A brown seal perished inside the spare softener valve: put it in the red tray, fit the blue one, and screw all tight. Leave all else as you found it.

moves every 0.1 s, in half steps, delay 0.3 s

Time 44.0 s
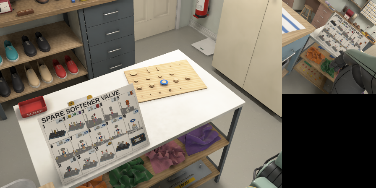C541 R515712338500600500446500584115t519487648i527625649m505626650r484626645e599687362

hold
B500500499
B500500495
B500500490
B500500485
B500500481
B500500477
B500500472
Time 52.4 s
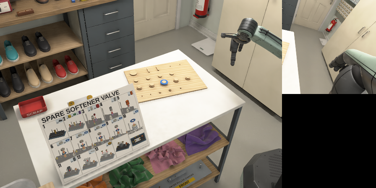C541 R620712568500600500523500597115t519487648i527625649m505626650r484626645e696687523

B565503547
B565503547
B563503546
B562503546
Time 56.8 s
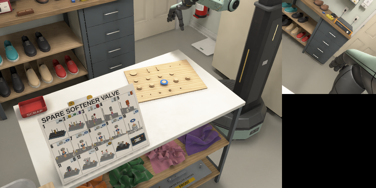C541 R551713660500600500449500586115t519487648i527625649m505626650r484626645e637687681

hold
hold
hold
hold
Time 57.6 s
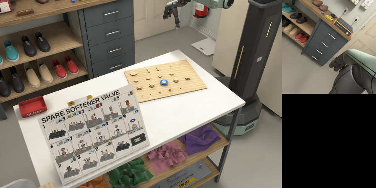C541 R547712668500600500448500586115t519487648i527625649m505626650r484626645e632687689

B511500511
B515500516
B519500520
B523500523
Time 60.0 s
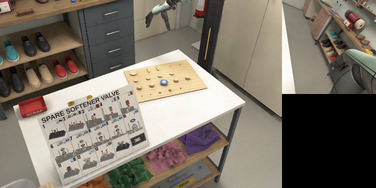C541 R524712648500600500404500530115t519487648i527625649m505626650r484626645e573687720

B564504563
B564505565
B563505564
B561504560
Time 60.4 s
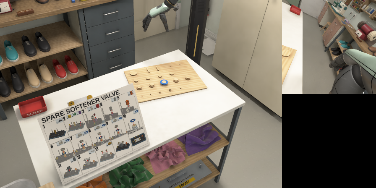C541 R520712639500600500400500509115t519487648i527625649m505626650r484626645e553687721

B559504558
B557504558
B555504555
B552503551
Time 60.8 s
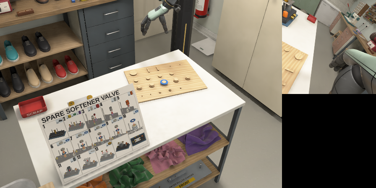C541 R519712631500600500401500489115t519487648i527625649m505626650r484626645e535687717

B549503547
B547503545
B544502541
R500500500 B541502537
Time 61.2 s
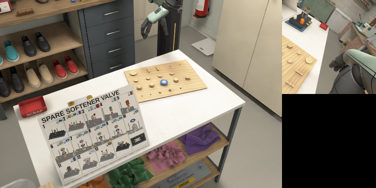C541 R520712623500600500404500471115t519487648i527625649m505626650r484626645e519687711

B537502535
B533501531
B530501526
B526501523
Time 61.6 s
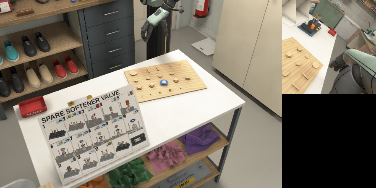C541 R521712617500600500410500457115t519487648i527625649m505626650r484626645e508687704

R500500500 B522501518
R498500499 B518501514
B514500511
B509500508
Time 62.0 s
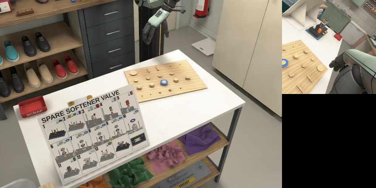C541 R522712613500600500414500448115t519487648i527625649m505626650r484626645e501687698

B505500506
B503500503
B506500502
B513500502
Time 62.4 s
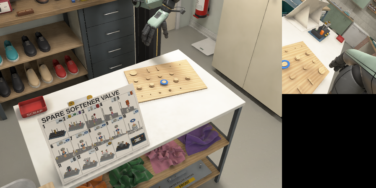C541 R521713610500600500416500445115t519487648i527625649m505626650r484626645e497687695

R497500500 B521500500
B528500497
B535500495
B542500495
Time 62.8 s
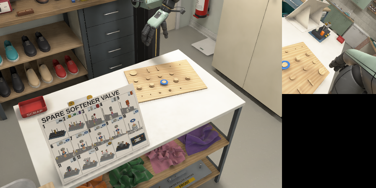C541 R521712609500600500417500444115t519487648i527625649m505626650r484626645e494687693

R498500499 B548500495
B552499495
B556499495
B559499497
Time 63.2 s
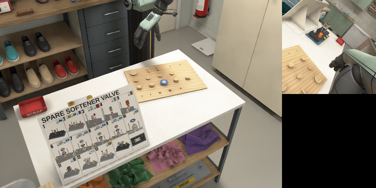C541 R508712601500600500417500444115t519487648i527625649m505626650r484626645e482687685

B560499498
B561499499
B561499499
B560499500
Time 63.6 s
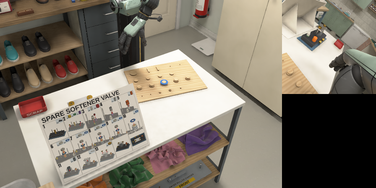C541 R486712587500600500417500445115t519487648i527625649m505626650r484626645e461687671

B558499500
B555499501
B550500501
B545500502
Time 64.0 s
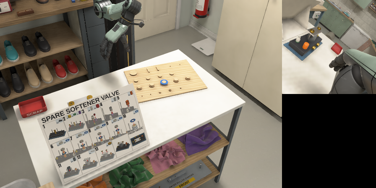C541 R463712571500600500416500445115t519487648i527625649m505626650r484626645e438687656

B540500500
B533500500
B526500500
B519500500
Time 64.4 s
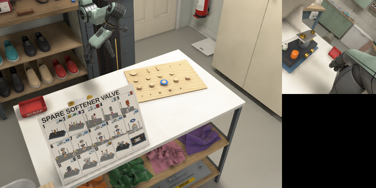C541 R442712558500600500416500445115t519487648i527625649m505626650r484626645e415687641

B511500500
B504500501
B501500506
B502500514
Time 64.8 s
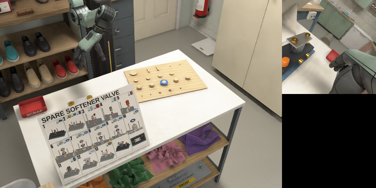C541 R433712552500600500416500445115t519487648i527625649m505626650r484626645e409687637

B505500522
B507500530
R498500499 B508500537
R502500501 B509500544
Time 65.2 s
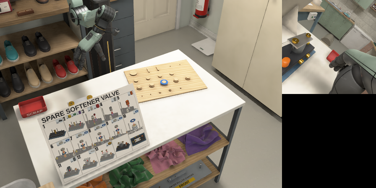C541 R435712552500600500417500444115t519487648i527625649m505626650r484626645e408687636

B510500549
B511500554
R500500500 B513500559
B514500562
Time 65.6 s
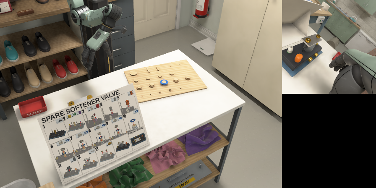C541 R446712555500600500424500435115t519487648i527625649m505626650r484626645e411687636

B514501564
B514501566
R502500501 B514501565
B514501563
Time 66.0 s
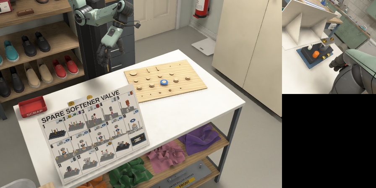C541 R464712563500600500437500422115t519487648i527625649m505626650r484626645e415687636

B513501562
B513501559
B512500555
B511500550
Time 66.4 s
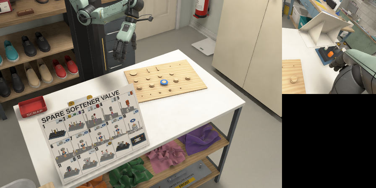C541 R483712575500600500454500411115t519487648i527625649m505626650r484626645e420687637

B510500545
B508500538
R498500499 B506500531
B505500523
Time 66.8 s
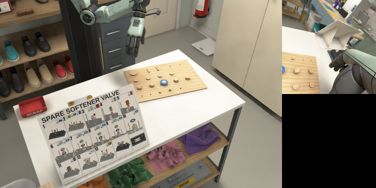C541 R496712588500600500470500405115t519487648i527625649m505626650r484626645e424687638

B504500515
R498500499 B502500507
hold
R498498499
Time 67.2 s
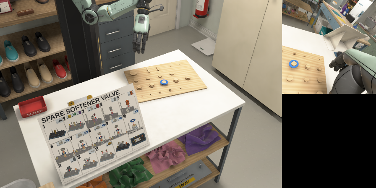C541 R503712597500600500479500402115t519487648i527625649m505626650r484626645e425687639

hold
R500500500
hold
hold
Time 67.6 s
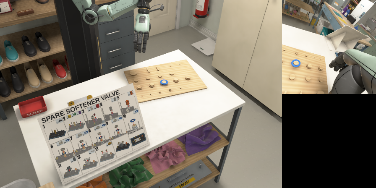C541 R503712598500600500481500402115t519487648i527625649m505626650r484626645e426687639

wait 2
Ri501500500r500496501
Ri502500500m501500500r500473499
Ri503500500m502500500r501432476
Rm503500500r502429446
Rr503454438
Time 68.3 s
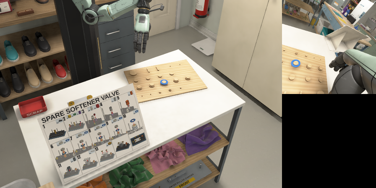C541 R503712598500600500481500402115t519487648i527625649m505626650r484626646e426687639

Rr502487457
hold
Rr500500495
R495500493t500502501i500495501m500498500
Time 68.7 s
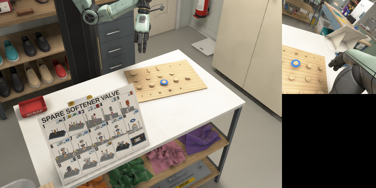C541 R503712598500600500481500402115t519487647i530625649m508626650r486548589e426687639

R482498478500498500500t500506501i500492501m500494500r500500499
R466498460500496500500t500509501i500489500m500491500
R449498439500494500500t500511501i500490500m500489500
R439496423500492500500t500509501i500490500m500489500
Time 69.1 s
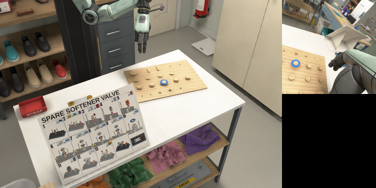C541 R503712597500600500481500402115t519487648i530624649m508625650r486549580e425687639

R434496416500492500500t500506500i500490500m500489500
R434498416500492500500t500504499i500489500m500489500
R434498416497492500500t500503498i501489500m500489500
R431496417497492500500t500506499i501489500m500489500
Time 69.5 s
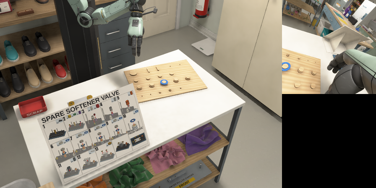C541 R493712584500600500485500401094t520498650i530610650m508613650r486549580e417690635

R431496417500494500500t500508500i500495500m500489500
R432496415498494499500t500510500i500495500m500495500
R432496415497492500500t500511500i500496500m500495500
R432496415499492502500t500511500m500497500
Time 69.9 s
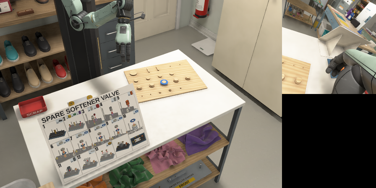C541 R478711566500600501492501400075t520504649i531597650m508600650r486549580e407693631

R434496416497492500500t500507499i499495499m500495499r500500499
R434496416497492500500t500499500i500499500m500499500r501500500
R431496417497492500500t499500500i500501500r500500501
R432496415497494500500t500505500i500499500m500498500r500500501
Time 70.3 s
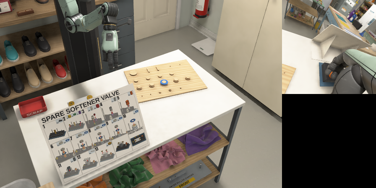C541 R462710547500600501498501400056t520517649i531591650m508592650r486549580e401694626

R432496415500494500500t501523496i499490498m500490497r500500497
R432496415500492500500t500501500i500501500m500501500r500500499
R432496415497492500500t500496501m500503501
R435498418497492500500r500500502
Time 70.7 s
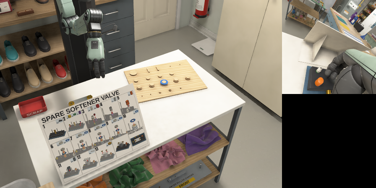C541 R447710528500600500504500400052t519519649i531590650m508590650r487549580e397693619

R436496420497492500500
R442496428497494500500t500499500
R457498445500496500500
R473498466500498500500
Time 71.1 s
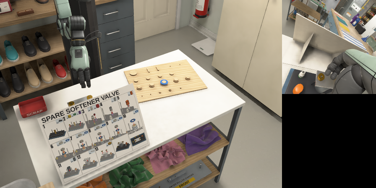C541 R432709509500600501511501401049t519522649i531590650m508590650r487548579e394690609

R488498486
R498500499497500500500
hold
hold
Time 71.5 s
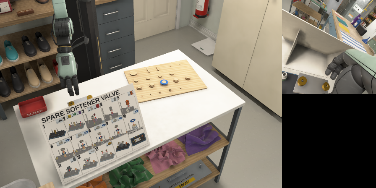C541 R422708496500600501515501401050t520522649i531591650m508590650r487549580e392687600

R501500498
hold
hold
Re501506496
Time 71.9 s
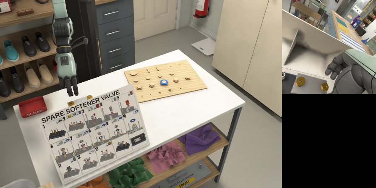C541 R422708496500600500515500401050t520522649i531591650m508590650r487549580e391687600

R499498502e502512494
Re502516491
Re504518488
Re504522485
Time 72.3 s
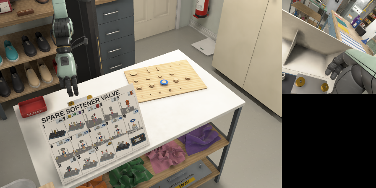C541 R422708496500600500515500401050t520522649i531591650m508590650r487549580e392687600

Re505524484
R500498500e504526483
Re505526481
Re505526481
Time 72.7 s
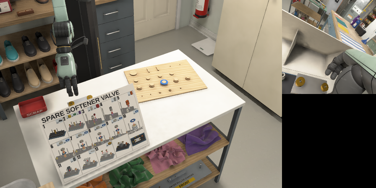C541 R422708496500600500515500401050t520522649i531591650m508590650r487549580e392692598

Re505526481
Re506526479
Re506526479
R500500500e506526479
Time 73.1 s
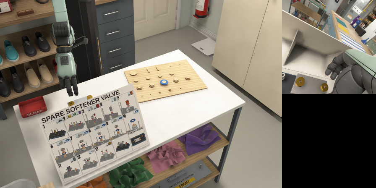C541 R422708496500600500515500401050t520522649i531591650m508590650r487549580e393698594

Re506524479
R500500500e505520484
Re503514487
R500500500e503510490
